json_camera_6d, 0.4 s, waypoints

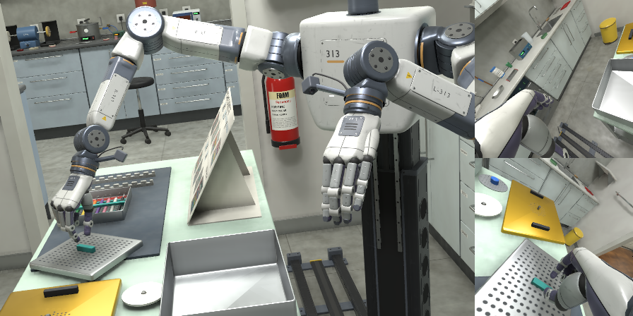R -364 177 1470, 12 95 30, -49 32 -81, 9, tips 15 29 124, 16 64 125, 6 44 74, -10 41 66, -21 39 60. L 172 68 1007, 11 95 30, 51 -31 80, 96, tips 15 12 123, 21 -106 124, 4 -106 125, -13 -107 122, -28 -104 102. Base. Camera 631, -11 -95 -30
{"right": {"position": [-0.364, 0.177, 1.470], "rotation": [0.863, 0.054, -0.502, -0.492, 0.317, -0.811], "gripper": 0.009, "thumb": [0.015, 0.029, 0.124], "index": [0.016, 0.064, 0.125], "middle": [0.006, 0.044, 0.074], "ring": [-0.010, 0.041, 0.066], "little": [-0.021, 0.039, 0.060]}, "left": {"position": [0.172, 0.068, 1.007], "rotation": [-0.852, -0.062, 0.520, 0.512, -0.311, 0.801], "gripper": 0.096, "thumb": [0.015, 0.012, 0.123], "index": [0.021, -0.106, 0.124], "middle": [0.004, -0.106, 0.125], "ring": [-0.013, -0.107, 0.122], "little": [-0.028, -0.104, 0.102]}, "base": [0.000, 0.000, 0.000]}

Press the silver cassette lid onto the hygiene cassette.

{"right": {"position": [-0.360, 0.190, 1.474], "rotation": [0.864, 0.054, -0.501, -0.491, 0.315, -0.812], "gripper": 0.009, "thumb": [0.015, 0.029, 0.124], "index": [0.015, 0.064, 0.125], "middle": [0.006, 0.044, 0.074], "ring": [-0.010, 0.041, 0.066], "little": [-0.021, 0.039, 0.060]}, "left": {"position": [0.172, 0.068, 1.006], "rotation": [-0.852, -0.062, 0.520, 0.512, -0.311, 0.801], "gripper": 0.096, "thumb": [0.015, 0.012, 0.123], "index": [0.021, -0.106, 0.124], "middle": [0.004, -0.106, 0.125], "ring": [-0.013, -0.107, 0.122], "little": [-0.028, -0.104, 0.102]}, "base": [0.000, 0.000, 0.000]}
